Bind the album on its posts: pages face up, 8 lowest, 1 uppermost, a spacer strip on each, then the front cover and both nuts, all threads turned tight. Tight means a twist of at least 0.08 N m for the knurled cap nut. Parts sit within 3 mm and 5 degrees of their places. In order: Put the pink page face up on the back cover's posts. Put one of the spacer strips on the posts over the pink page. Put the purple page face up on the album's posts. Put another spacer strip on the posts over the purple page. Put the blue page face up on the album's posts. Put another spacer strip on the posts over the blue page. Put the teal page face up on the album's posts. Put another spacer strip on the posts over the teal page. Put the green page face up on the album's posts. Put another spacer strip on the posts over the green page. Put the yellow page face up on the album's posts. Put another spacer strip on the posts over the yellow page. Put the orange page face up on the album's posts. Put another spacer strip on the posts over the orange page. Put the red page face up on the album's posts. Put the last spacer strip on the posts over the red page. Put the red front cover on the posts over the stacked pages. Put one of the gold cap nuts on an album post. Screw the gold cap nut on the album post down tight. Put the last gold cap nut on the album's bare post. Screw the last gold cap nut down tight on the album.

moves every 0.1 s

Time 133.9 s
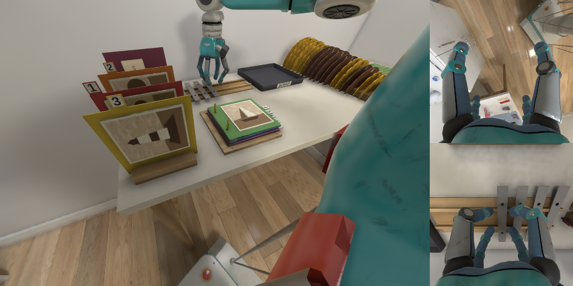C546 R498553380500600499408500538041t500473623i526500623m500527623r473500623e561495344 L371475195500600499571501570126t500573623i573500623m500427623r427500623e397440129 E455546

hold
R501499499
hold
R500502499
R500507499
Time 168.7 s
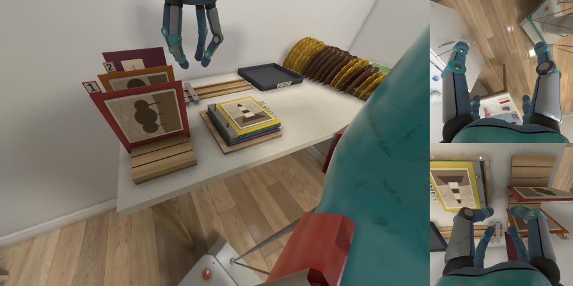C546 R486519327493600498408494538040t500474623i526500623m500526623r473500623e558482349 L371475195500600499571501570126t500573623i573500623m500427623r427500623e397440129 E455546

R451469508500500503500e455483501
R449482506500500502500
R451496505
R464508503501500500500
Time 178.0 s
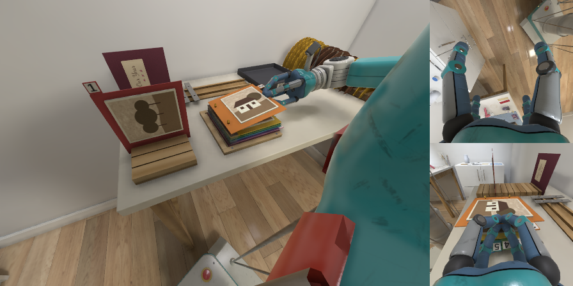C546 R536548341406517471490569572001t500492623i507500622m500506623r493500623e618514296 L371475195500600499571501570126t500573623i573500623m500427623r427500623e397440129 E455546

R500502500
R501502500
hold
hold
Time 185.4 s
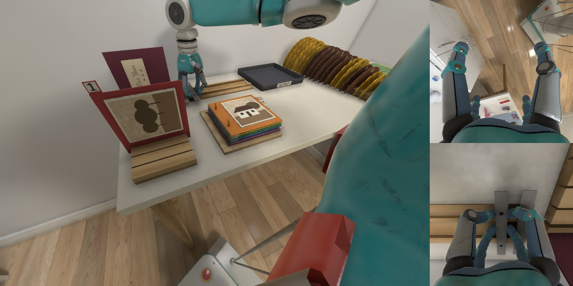C546 R480561372501600499408501539029t500479623i521500623m500521622r479500622e545499342 L371475195500600499571501570126t500573623i573500623m500427623r427500623e397440129 E455546

R500489499
R502479496
R506468487e516487507
R512462477e524485508
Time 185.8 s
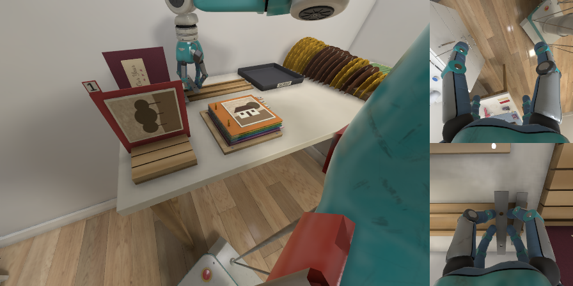C546 R482551369501600499408501539029t500479623i521500623m500521622r479500622e549496344 L371475195500600499571501570126t500573623i573500623m500427623r427500623e397440129 E455546

R517461466
R521465458
R524473453498499499500
R526482450
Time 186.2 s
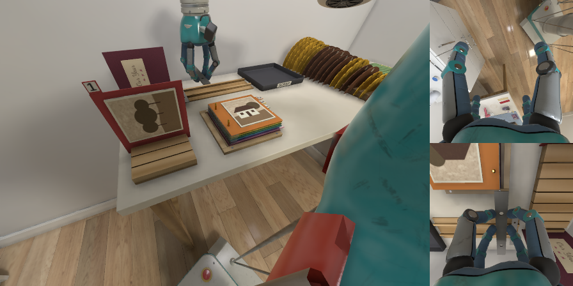C546 R491538350502600499408502538029t500479623i521500623m500521622r479500622e561491346 L371475195500600499571501570126t500573623i573500623m500427623r427500623e397440129 E455546

R527491448
R527500448
R526512452
R523520459500500501500
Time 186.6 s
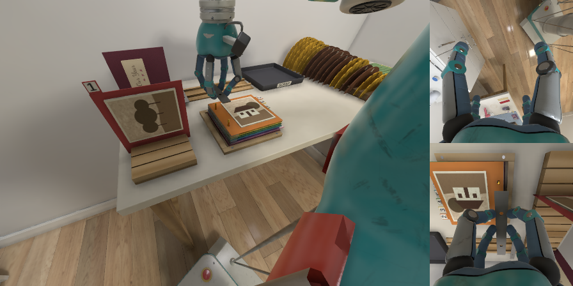C546 R502539331502600499408502538029t500479623i521500623m500521622r479500622e572493344 L371475195500600499571501570126t500573623i573500623m500427623r427500623e397440129 E455546

R517521472501500501500
R510518483
R504510492
hold
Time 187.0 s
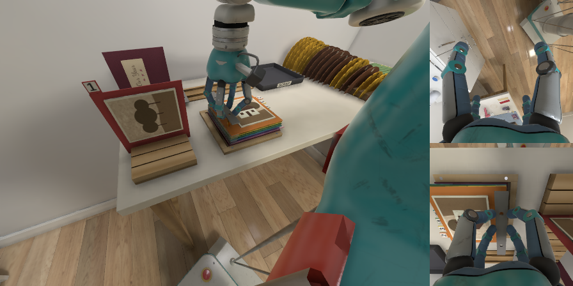C546 R507547322501600500408501538029t500479623i521500623m500521622r479500622e576497341 L371475195500600499571501570126t500573623i573500623m500427623r427500623e397440129 E455546

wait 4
R499499500
hold
hold
hold
R501500499
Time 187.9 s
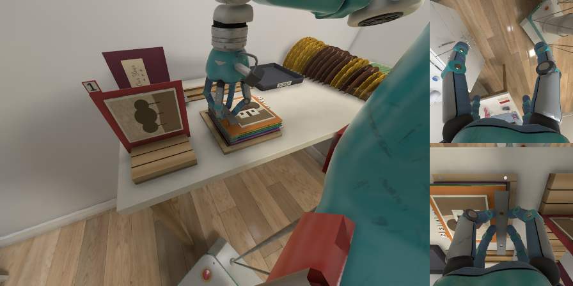C546 R506547323501600500408501538029t500479623i521500623m500521622r479500622e576498341 L371475195500600499571501570126t500573623i573500623m500427623r427500623e397440129 E455546

R501502499
R501503499499500500500
R502503499
R502503499499500500500
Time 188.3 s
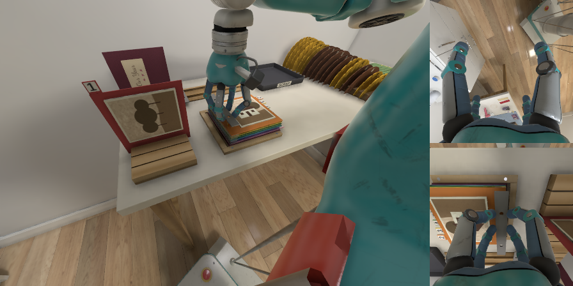C546 R506548322501600499408501538029t500479623i521500623m500521622r479500622e576498341 L371475195500600499571501570126t500573623i573500623m500427623r427500623e397440129 E455546

R501503500
R500502500
R500502500t500505498i495499498m500496499r505499499
R500502499
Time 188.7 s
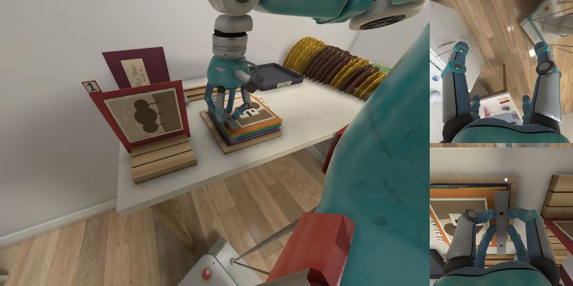C546 R507550322501600498408502538029t500479623i521500623m500521622r479500622e577499340 L371475195500600499571501570126t500573623i573500623m500427623r427500623e397440129 E455546

R500502499
R501502500
R501501500
R501500500
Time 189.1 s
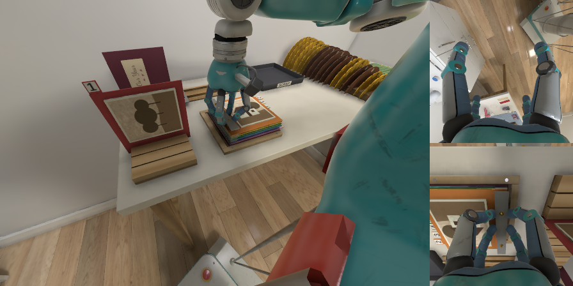C546 R507551322501600498408502538029t500480623i521500623m500522623r479500623e577499340 L371475195500600499571501570126t500573623i573500623m500427623r427500623e397440129 E455546

R501500499
R500500499
hold
R499499499
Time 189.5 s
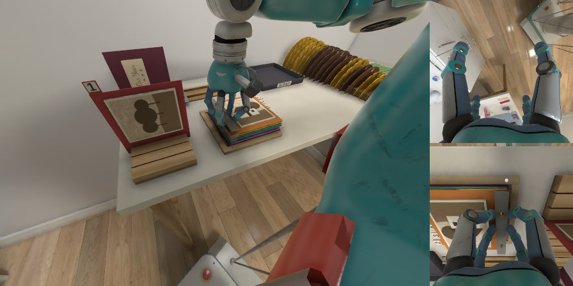C546 R507552322501600498408502538029t500480623i521500623m500522623r479500623e577500340 L371475195500600499571501570126t500573623i573500623m500427623r427500623e397440129 E455546

hold
R500499500
R500499501
R501500500
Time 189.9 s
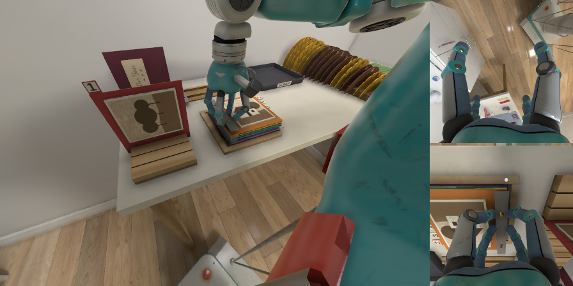C546 R506552322501600498408502538029t500480623i521500623m500522623r479500623e577500340 L371475195500600499571501570126t500573623i573500623m500427623r427500623e397440129 E455546

R501501499
R501502499
hold
R500501500
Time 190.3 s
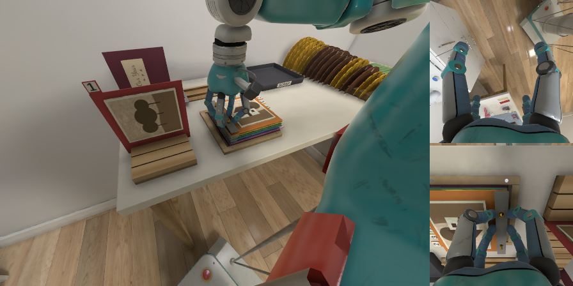C546 R507553322501600498408502538029t500480623i521500623m500522623r479500623e577500340 L371475195500600499571501570126t500573623i573500623m500427623r427500623e397440129 E455546

hold
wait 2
R501498499t500502499i497500499m500497499r502500499
Rt500500501i499500500m500499500r501500500
R500498500t500498500i502500500m500502500r499500500
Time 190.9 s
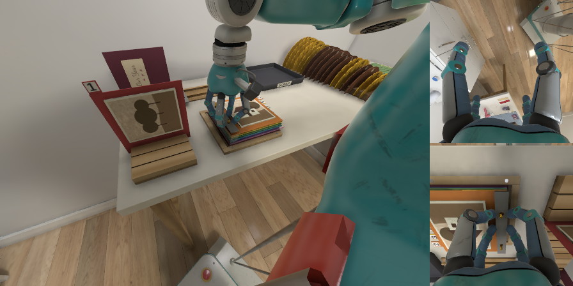C546 R507553322501600498408502538030t500479623i522500623m500522623r479500623e577500340 L371475195500600499571501570126t500573623i573500623m500427623r427500623e397440129 E455546

R500498500t500497500i503500500m500503500r497500500
Rt500496500i504500500m500504500r496500500
Rt500494500i506500500m500506500r493500500
Rr495500500
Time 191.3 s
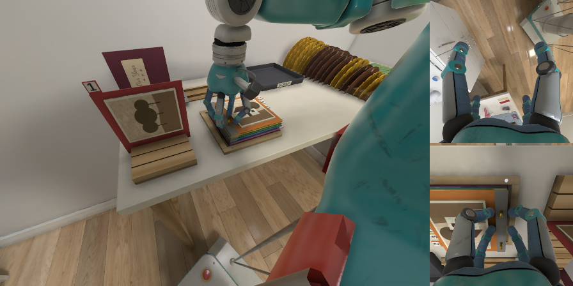C546 R507553322501600498408502538038t500474623i526500623m500526623r475500623e577500340 L371475195500600499571501570126t500573623i573500623m500427623r427500623e397440129 E455546

Rm500503500
R501497500t500501500i499500500m500499500r501500500
R501488500t500505498i493500498m500493498r507500498
R499476499t500502500i498500500m500498500r502500500
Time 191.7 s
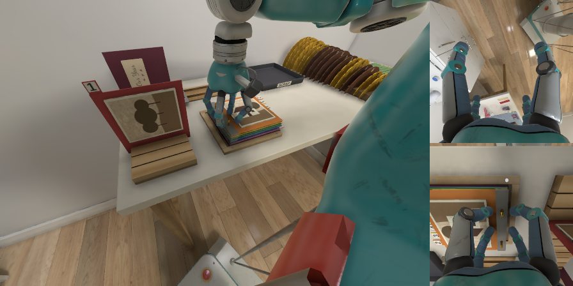C546 R507551322501600498408502538040t500473623i527500623m500527623r474500623e577499340 L371475195500600499571501570126t500573623i573500623m500427623r427500623e397440129 E455546

R493464498t500502499i497500499m500496499r504500499
R487455497499499501500t500499501i502500501m500502501r498500501
R481451495499499502500t500499501e476477513
R476451494499500503500e472469515
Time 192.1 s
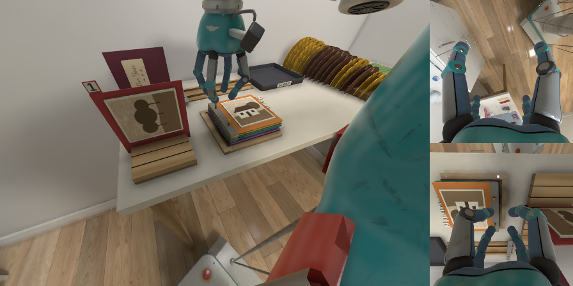C546 R501533321499600497407500537038t500474623i526500623m500526623r475500623e570492345 L371475195500600499571501570126t500573623i573500623m500427623r427500623e397440129 E455546

R471453491499500504500e469465514
R466457489499500504500e461472509
R461463486500500504500e457474506
R457471485500500504500e455481502
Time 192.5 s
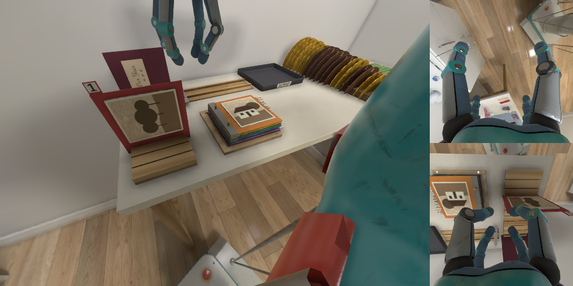C546 R489517317494600497407496537040t500474623i526500623m500526623r474500623e553479349 L371475195500600499571501570126t500573623i573500623m500427623r427500623e397440129 E455546

R456484484500500503500e452491496
R458497485501500501500
R470508489502500500500
R483513493
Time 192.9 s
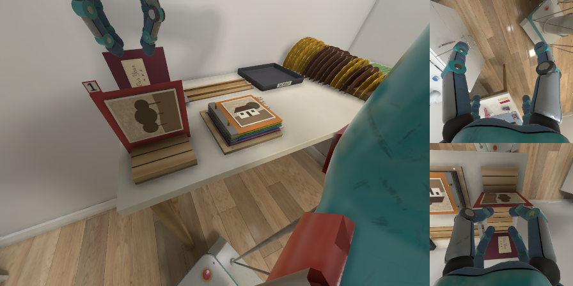C546 R470512311492600498407493537040t500474623i526500623m500526623r474500623e535477347 L371475194500600499571501570126t500573623i573500623m500427623r427500623e397440129 E455546

R494509497
hold
hold
R500499499
R500500500t500505500i496500500m500496500r504500500
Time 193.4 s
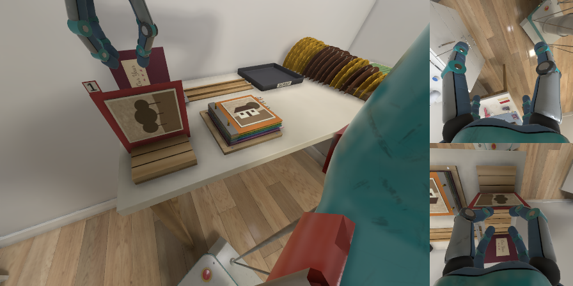C546 R467515310491600498407493537040t500474623i526500623m500526623r474500623e533478346 L371475195500600499571501570126t500573623i573500623m500427623r427500623e397440129 E455546

R500506500m500495500r505500500
R500512500t500506500i495500500r505500500
R500517500t500506500i495500500m500495500r505500500
R501518500t500505500i495500500m500495500r505500500
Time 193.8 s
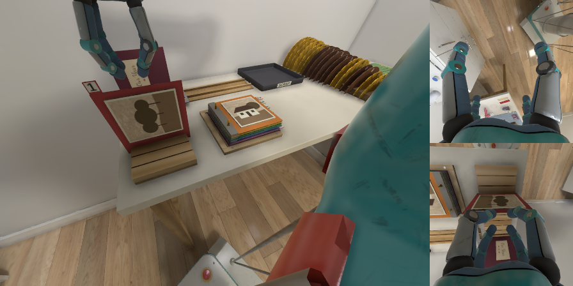C546 R467520310492600498408493537028t500480623i522500623m500522623r479500623e534481346 L371475195500600499571501570126t500573623i573500623m500427623r427500623e397440129 E455546

R501517500t500505500i495500500m500495500r505500500
R501514499t500505500i495500500m500495500r505500500
R500510499t500505500i495500500m500495500r505500500
R500506500t500505500i495500500m500495500r505500500
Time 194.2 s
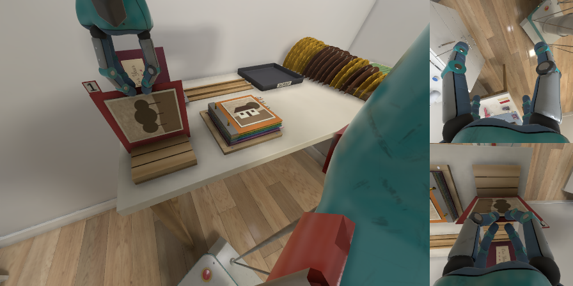C546 R467527310492600498407493537018t500486623i517500623m500517623r484500623e535485345 L371475195500600499571501570126t500573623i573500623m500427623r427500623e397440129 E455546

Rt500506500i495500500m500495500r506500500
Rt500505500i495500500m500495500r506500500
Rt500506500i495500500m500494500r506500500
Rt500506500i495500500m500494500r501500500
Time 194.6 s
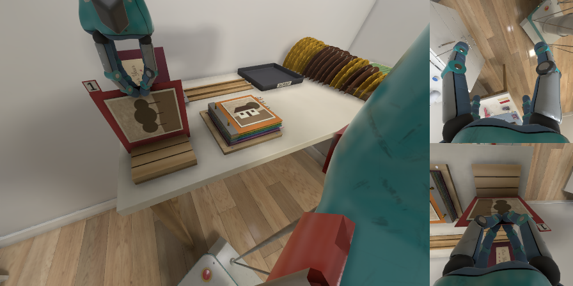C546 R467528310491600498408493537007t500491624i511500623m500512624r489500624e535485345 L371475195500600499571501570126t500573623i573500623m500427623r427500623e397440129 E455546

Rt500504499i494500500m500499499r500500499
Rt500501499i494500500
Rt500505498i497500499m500495498r505500498
Rt500517490i481500486m500477487r522500487
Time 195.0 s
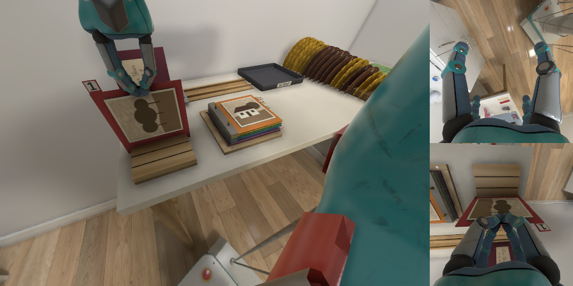C546 R467528310491600498408493537006t500493625i508500625m500512624r489500624e535485345 L371475195500600499571501570126t500573623i573500623m500427623r427500623e397440129 E455546

Rt500527480i467500470m500464471r536500472
Rt500533470i460500456m500458457r541500458
R500493500m500459459r539500460
R500482500m500460458r540500459
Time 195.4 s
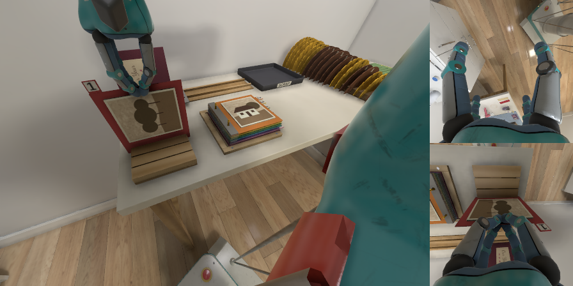C546 R467527310492600497407493537001t500494624i508500624m500509623r492500623e535485345 L371475195500600499571501570126t500573623i573500623m500427623r427500623e397440129 E455546

R503471501498503502500i461500457
R509464503494507504500
R515466505489510506500
R519474507484513507500
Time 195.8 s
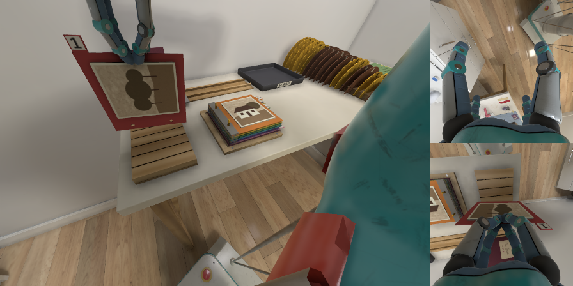C546 R470514311486598489412492546001t500494624i508500624m500508623r492500623e541480347 L371475195500600499571501570126t500573623i573500623m500427623r427500623e397440129 E455546

R522480509482515507500
R523483509482515508500
R524487510482515508500
R526490511482515508500
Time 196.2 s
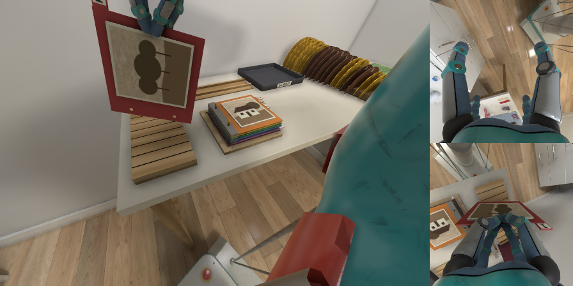C546 R478507314472591471423497564001t500494624i508500624m500508623r492500623e562482348 L371475195500600499571501570126t500573623i573500623m500427623r427500623e397440129 E455546

R528493513482515508500
R531497514481515508500
R534501515481515508500
R537505517482515507500
